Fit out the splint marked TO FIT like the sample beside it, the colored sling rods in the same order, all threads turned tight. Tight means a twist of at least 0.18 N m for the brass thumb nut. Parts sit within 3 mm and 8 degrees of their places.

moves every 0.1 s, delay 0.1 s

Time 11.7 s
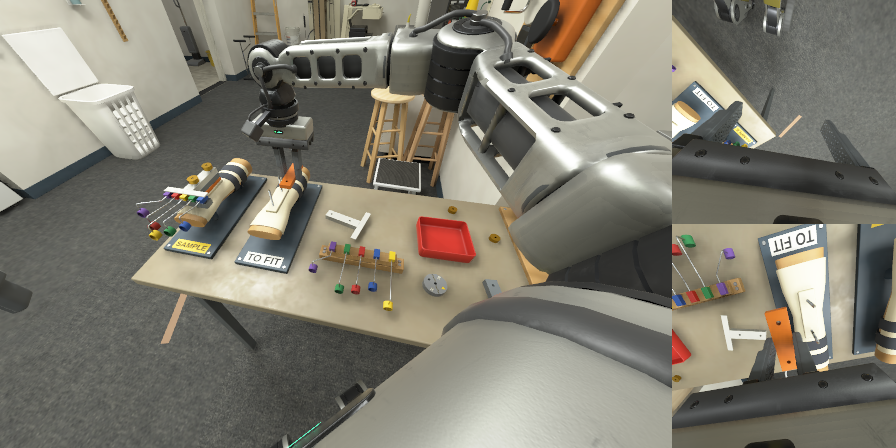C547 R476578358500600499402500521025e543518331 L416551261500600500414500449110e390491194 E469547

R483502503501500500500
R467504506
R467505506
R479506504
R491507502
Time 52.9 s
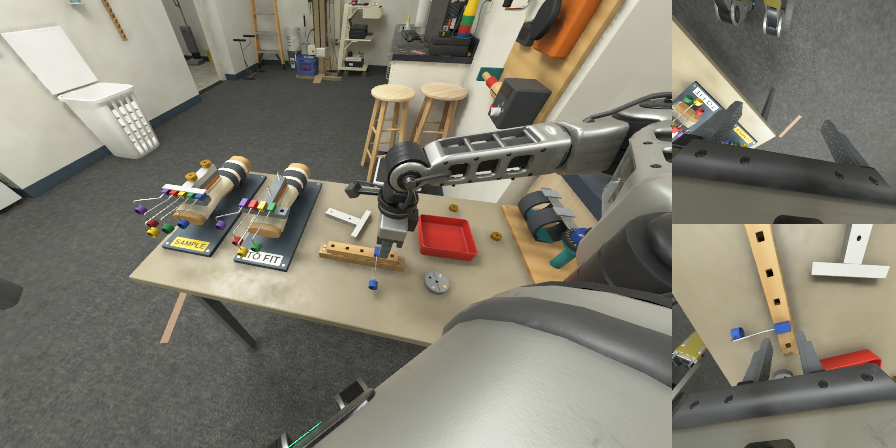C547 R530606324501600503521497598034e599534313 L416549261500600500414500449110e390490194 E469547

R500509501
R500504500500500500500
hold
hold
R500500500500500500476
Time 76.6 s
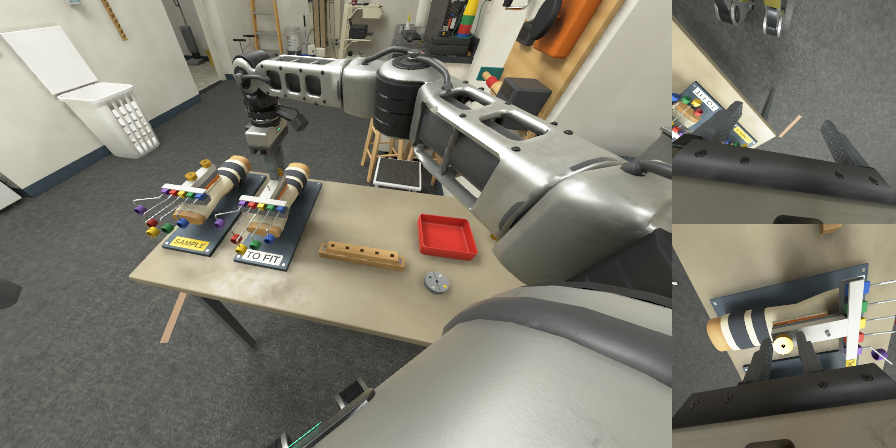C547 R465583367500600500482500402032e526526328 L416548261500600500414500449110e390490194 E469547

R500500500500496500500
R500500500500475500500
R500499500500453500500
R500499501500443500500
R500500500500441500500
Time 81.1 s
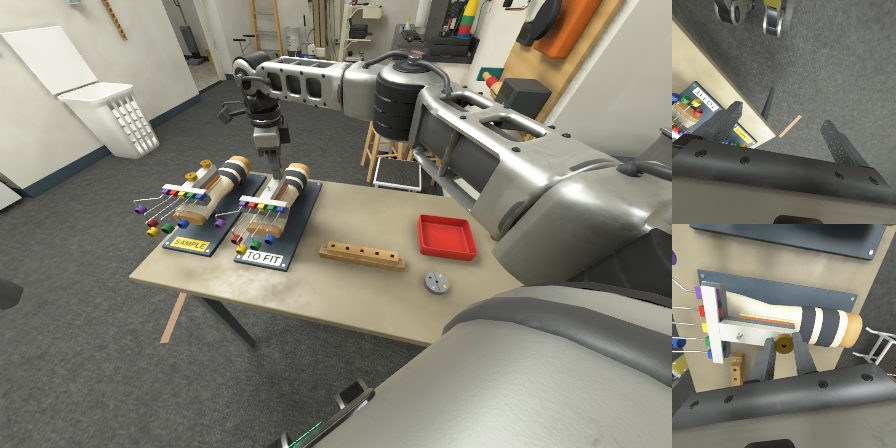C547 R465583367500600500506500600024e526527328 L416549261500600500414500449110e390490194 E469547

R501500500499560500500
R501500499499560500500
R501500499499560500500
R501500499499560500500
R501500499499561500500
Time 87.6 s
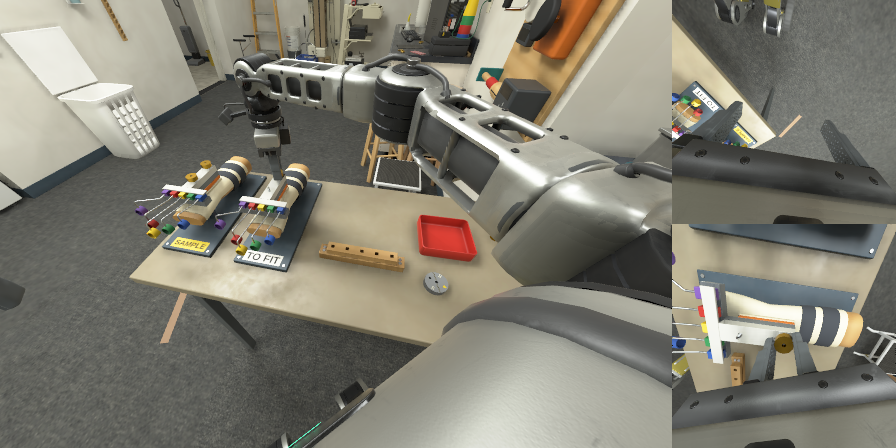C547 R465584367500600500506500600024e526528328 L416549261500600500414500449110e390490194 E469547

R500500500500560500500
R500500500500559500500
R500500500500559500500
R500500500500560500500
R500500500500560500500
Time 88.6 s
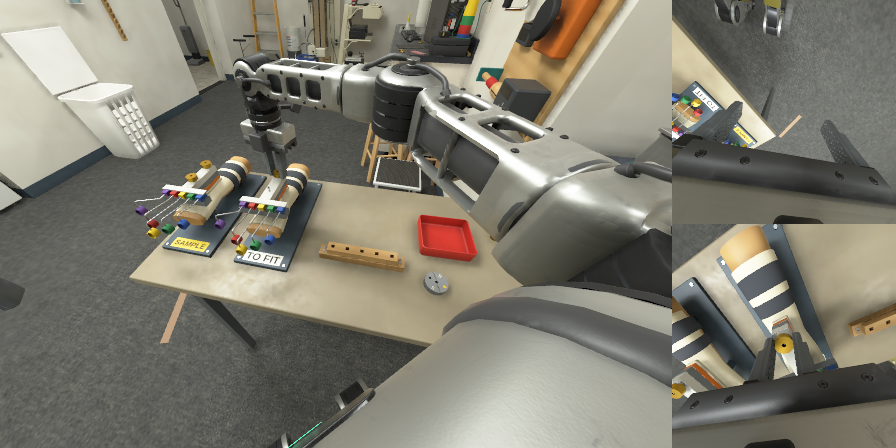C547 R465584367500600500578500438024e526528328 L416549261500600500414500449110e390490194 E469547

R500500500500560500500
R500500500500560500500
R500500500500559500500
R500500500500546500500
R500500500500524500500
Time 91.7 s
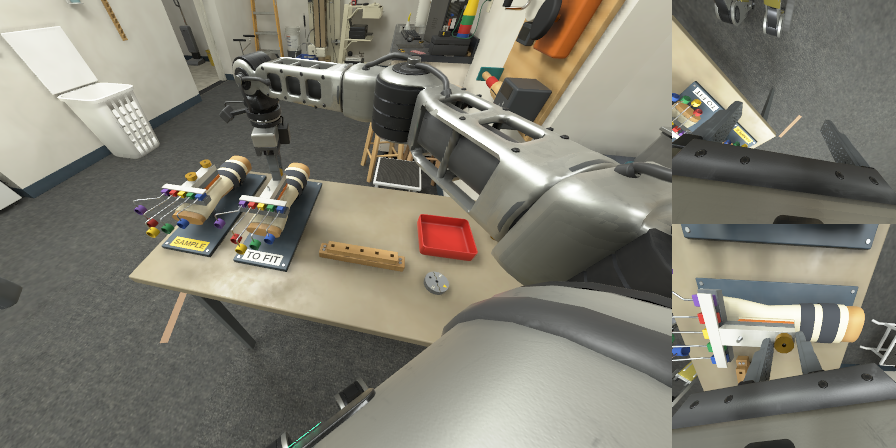C547 R465584367500600500471500596032e526528328 L416549261500600500414500449110e390490194 E469547

R500500500500441500500
R501500500500441500500
R501500500500440500500
R500500500500440500500
R500500500500440500500
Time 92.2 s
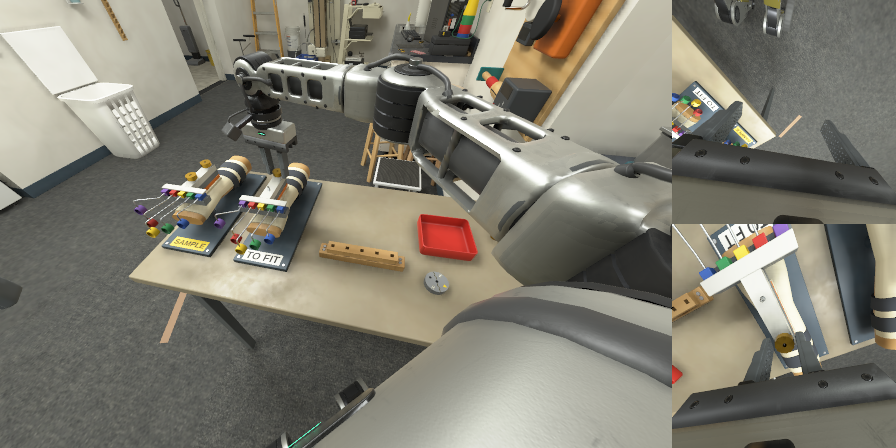C547 R465584367500600500402500519032e527528328 L416549261500600500414500449110e390490194 E469547

R500500500500453500500
R500500500500477499500
hold
R500500500500500500500
hold
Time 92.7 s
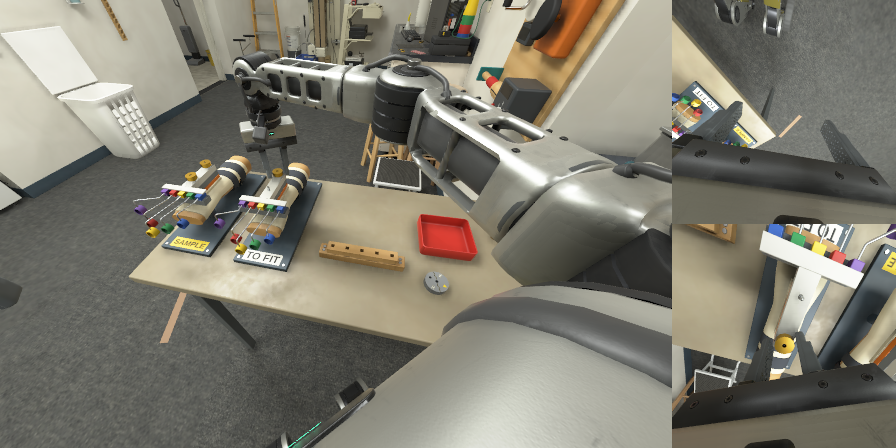C547 R465584367500600500406500466032e526528328 L416549261500600500414500449110e390490194 E469547

R500500500
R499500500500500500478
hold
hold
hold
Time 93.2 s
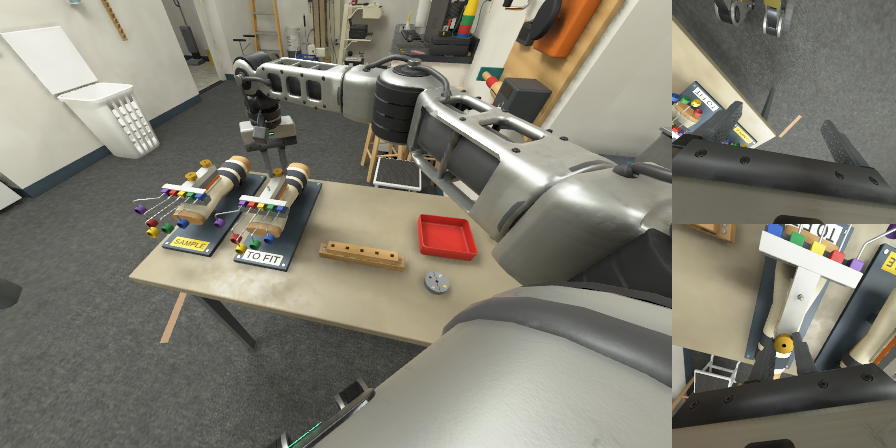C547 R465584367500600500406500466024e526528328 L416549261500600500414500449110e390490194 E469547

R500500500500513500500
R500500500500536500500
R500500500500553500500
R500500500500559500500
R500500500500560500500
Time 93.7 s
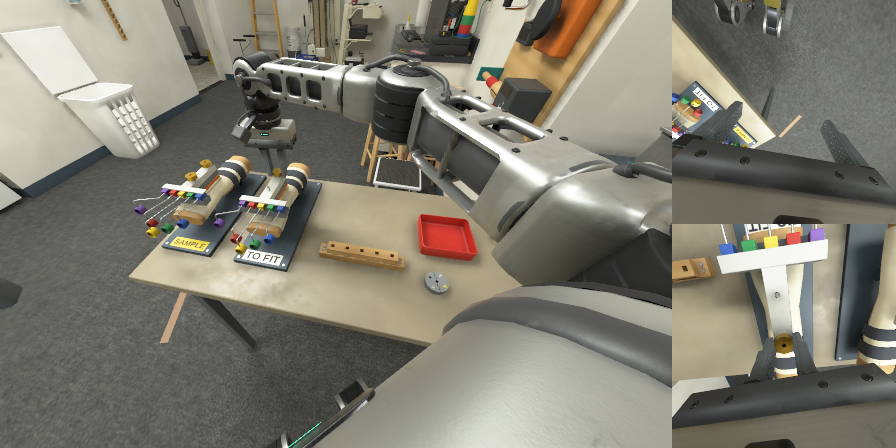C547 R465584367500600500405500532024e526528328 L416549261500600500414500449110e390490194 E469547

R500500500500559500500
R501500500500559500500e500496500
R501500500500560500500
R501500500500560500500
R501500500500560500500
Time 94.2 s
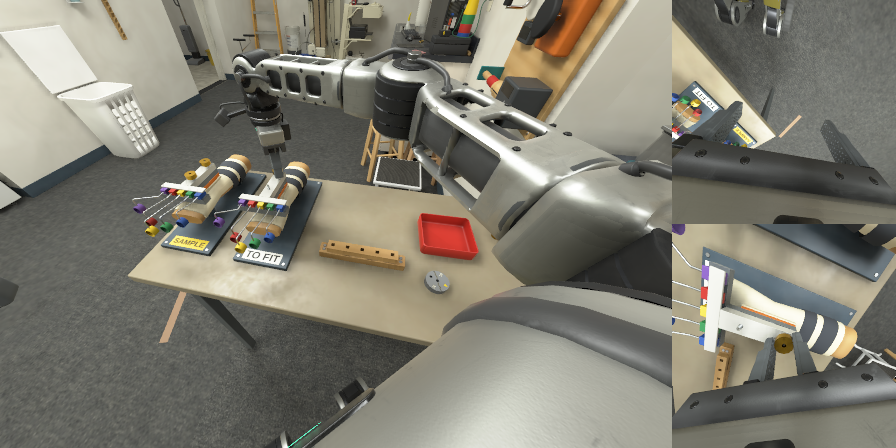C547 R465583367500600500484500599024e526527328 L416548261500600500414500449110e391490194 E469547

R501500500500560500500
R501500500500560500500
R501500500500559500500
R501500500500559500500
R501500499500560500500
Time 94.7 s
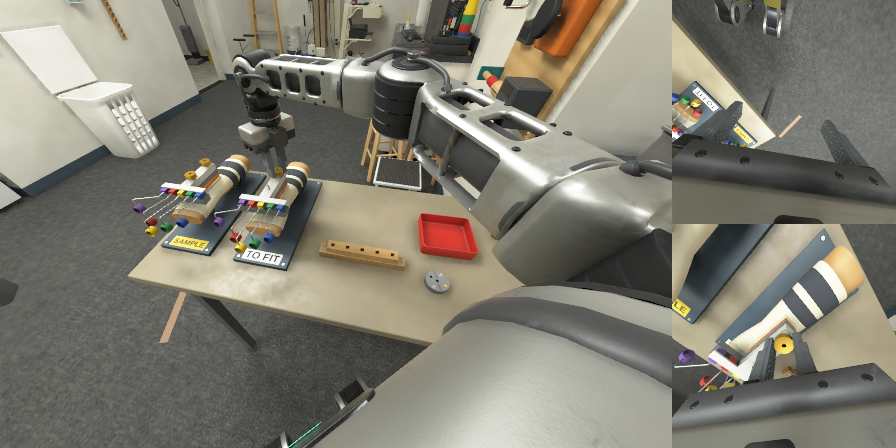C547 R465583367500600500580500560024e526526328 L416548261500600500414500449110e391490194 E469547

R500500499500560500500
R500500499500560500500
R500500499500560500500
R500500499500560500500
R500500499500559500500
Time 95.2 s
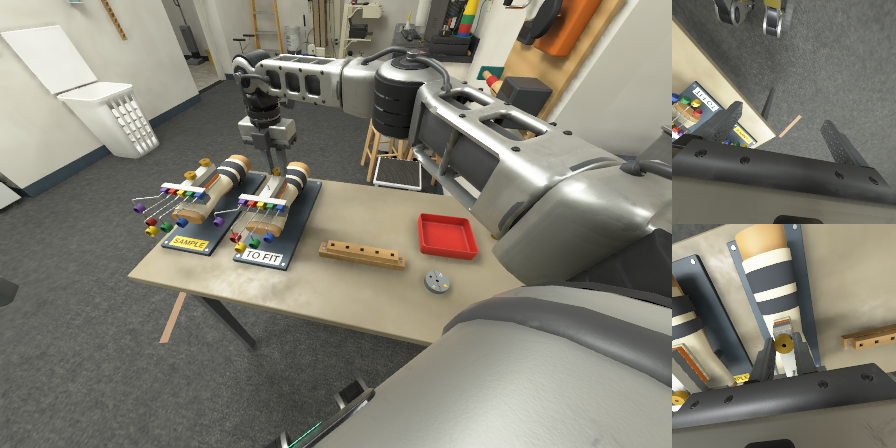C547 R465583367500600500590500456024e526526328 L416548261500600500414500449110e391490194 E469547

R500500499500559500500
R500500499500560500500
R500500500500560500500
R500500500500560500500
R500500500500547500500
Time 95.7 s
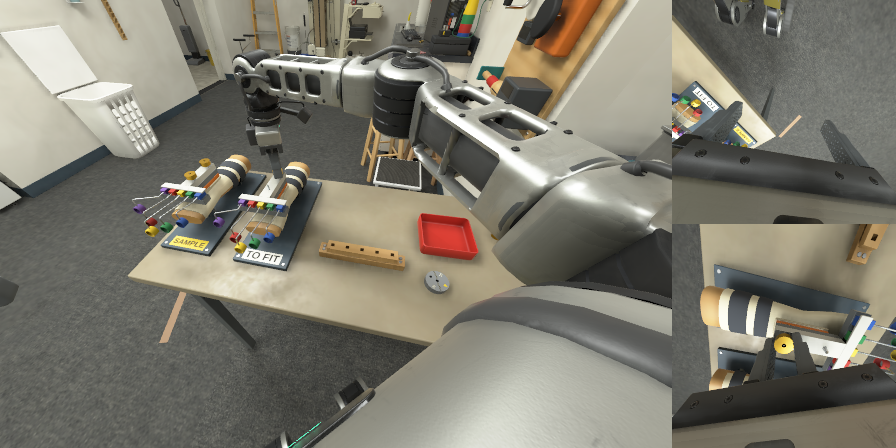C547 R465583367500600500503500400024e526526328 L416548261500600500414500449110e391490194 E469547

R500500500500523500500
R500500500500506500500
hold
hold
R500500500500500500510
R500500500500500500508
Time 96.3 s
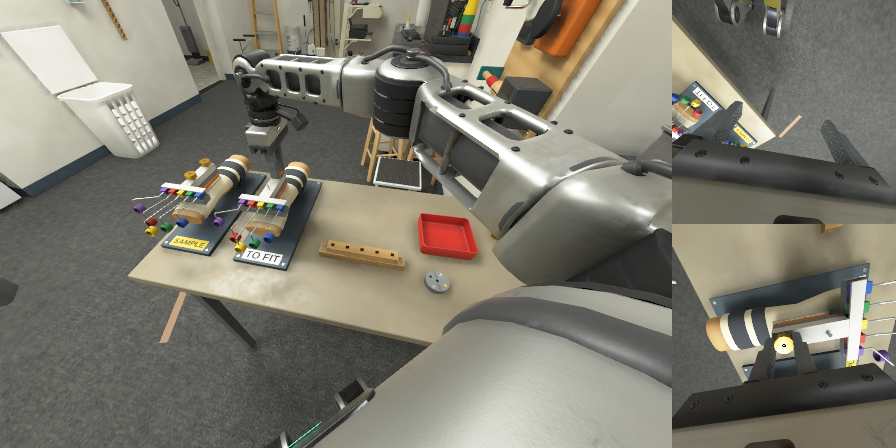C547 R465583367500600500482500402024e526526328 L416548261500600500414500449110e391490194 E469547

hold
hold
R500500500500487500500
R500500500500465500500
R500500500500449500500
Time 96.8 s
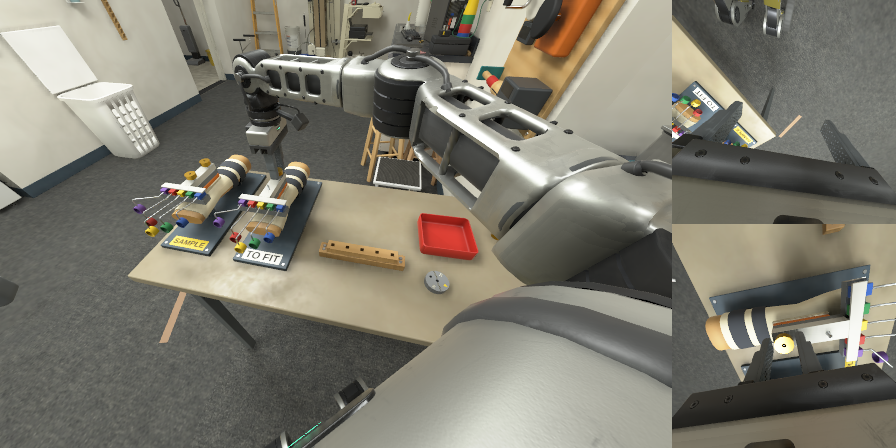C547 R465583367500600500496500400032e526526328 L416548261500600500414500449110e391490194 E469547

R500500500500444500500
R500500500500443500500
R500500500500443500500
R500500500500443501500
R500500500500443501500
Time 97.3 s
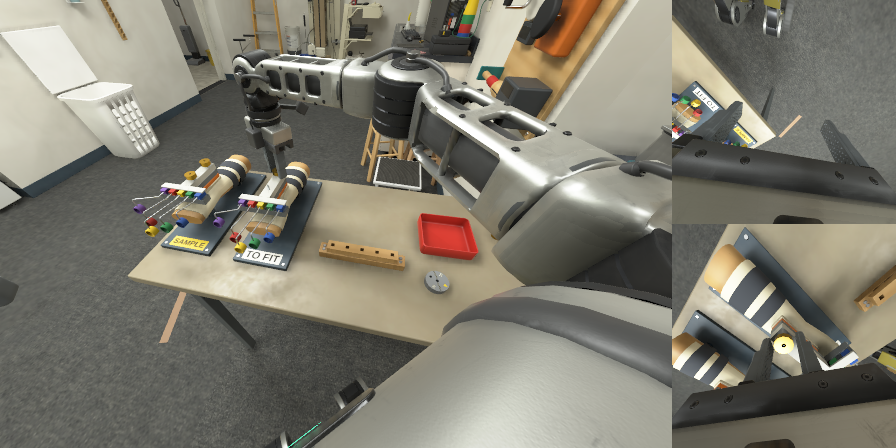C547 R465583367500600500583500445032e526527328 L416548261500600500414500449110e391490194 E469547

R500500500500443500500
R500500500500443500500
R500500500500442500500
R500500500500442500500
R500500500500443500500
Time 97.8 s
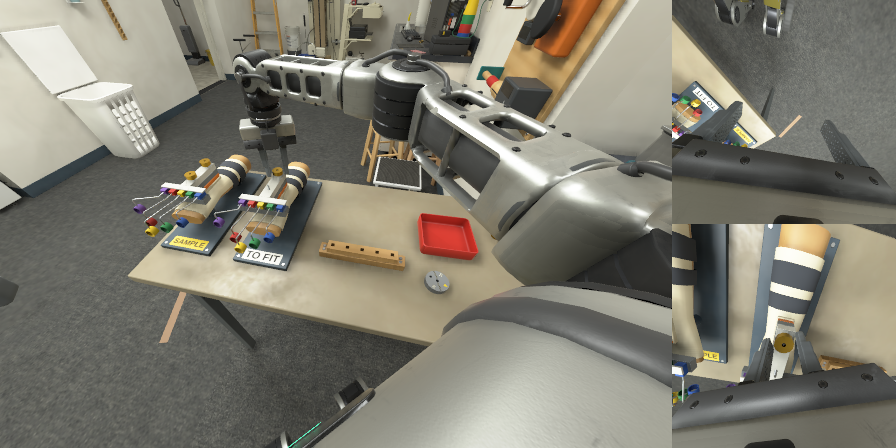C547 R465583367500600499589500545032e526527328 L416548261500600500414500449110e391490194 E469547

R500500500500443500500
R500500500500443500500
R500500500500443500500
R500500500500443501500
R500500500500443501500
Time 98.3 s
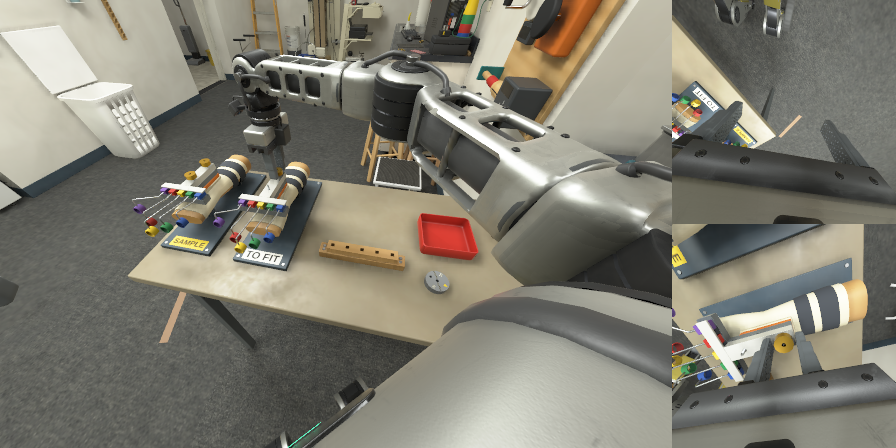C547 R465583367500600500506500600032e526527328 L416548261500600500414500449110e391490194 E469547

R500500500500443500500
R500500500500443500500
R500500500500455500500
R500500500500477500500
hold
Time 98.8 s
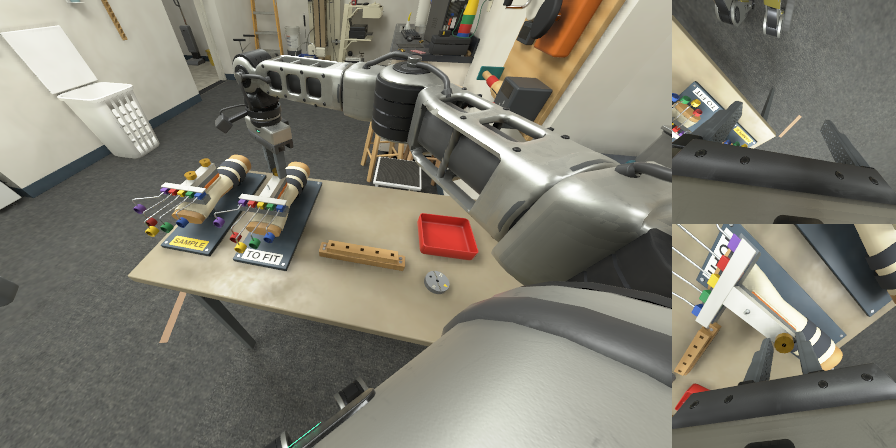C547 R465583367500600500425500566032e526528328 L416548261500600500414500449110e391490194 E469547

hold
hold
R500500500500500500478
hold
hold
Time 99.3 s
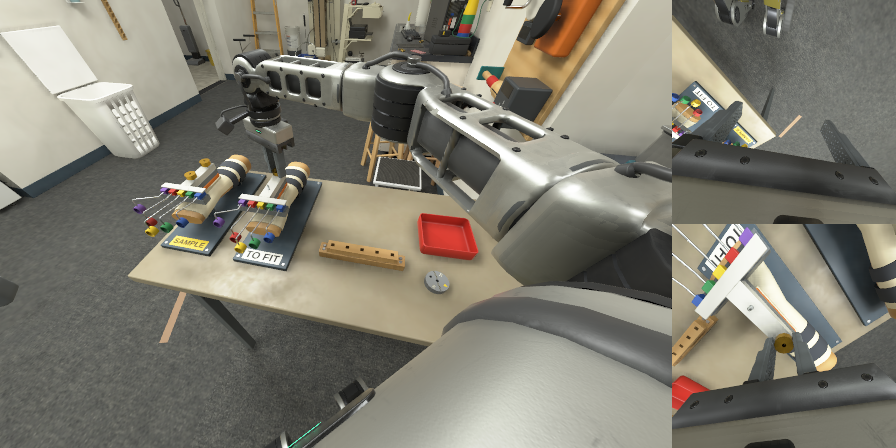C547 R465583367500600500423500564024e526528328 L416548261500600500414500449110e391490194 E469547

hold
R501500500500512500500
R501500500500534500500e502495500
R501500500500550500500
R500500500500555500500
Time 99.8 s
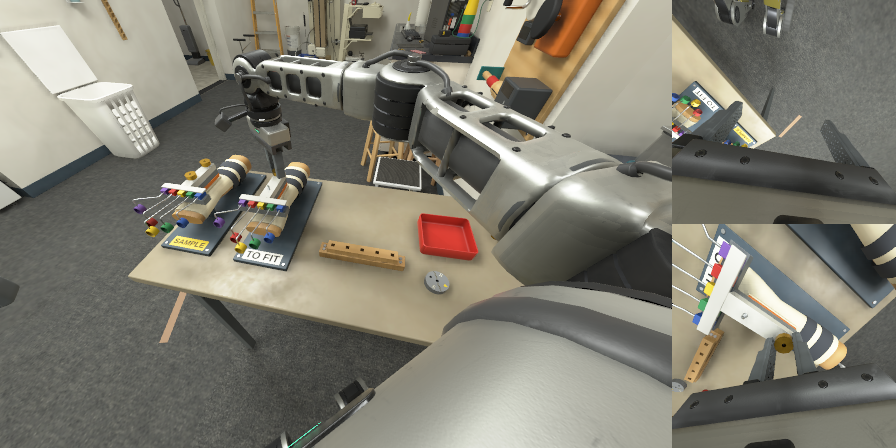C547 R465583367500600500456500590024e526527328 L416548261500600500414500449110e391490194 E469547

R500500500500556500500
R501500500500556500500
R501500500500555500500
R501500500500555500500
R501500500500555500500
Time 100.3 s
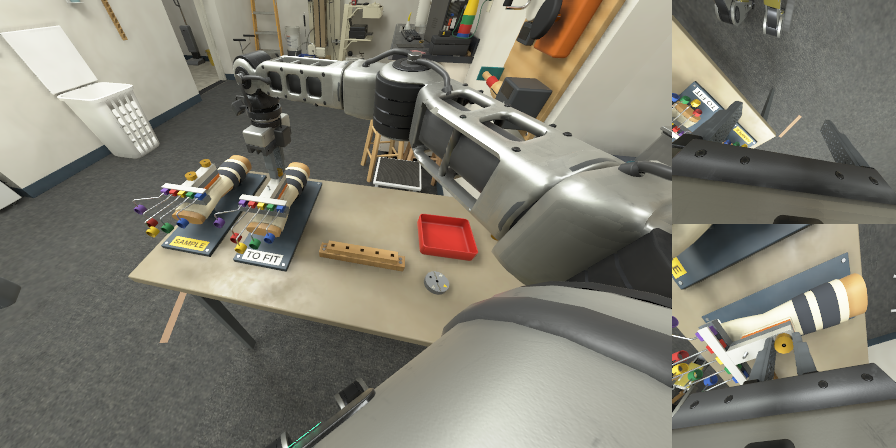C547 R465583367500600500553500585024e526527328 L416548261500600500414500449110e391490194 E469547

R501500500500555500500
R500500499500556500500
R500500499499556500500
R500500499499555500500
R500500499500555500500
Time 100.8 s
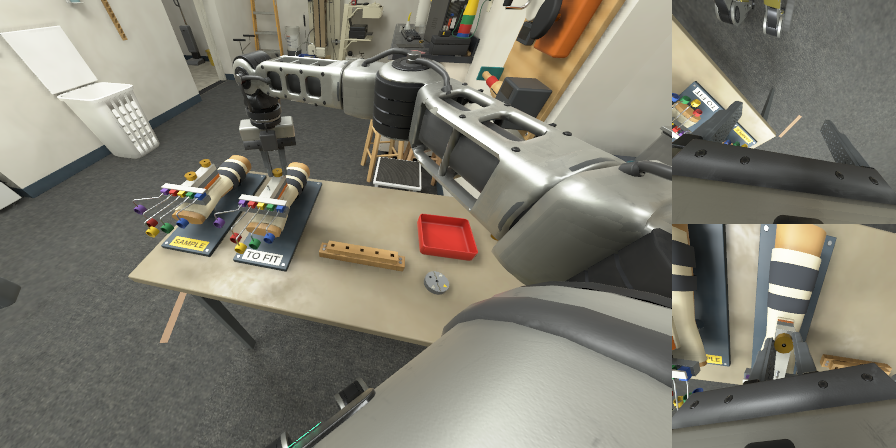C547 R465583367500600500600500500024e526527328 L416548261500600500414500449110e390490194 E469547

R500500499500555500500
R500500499500555500500
R500500500500552500500
R500500500500547500500
R500500500500535500500
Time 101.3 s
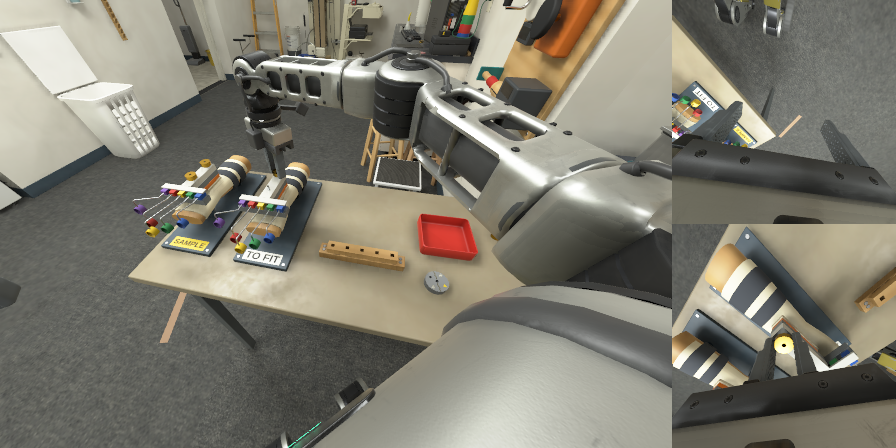C547 R465583367500600500559500419024e526526328 L416548261500600500414500449110e390490194 E469547

R500500500500517500500
hold
R500500500500502500500
hold
hold
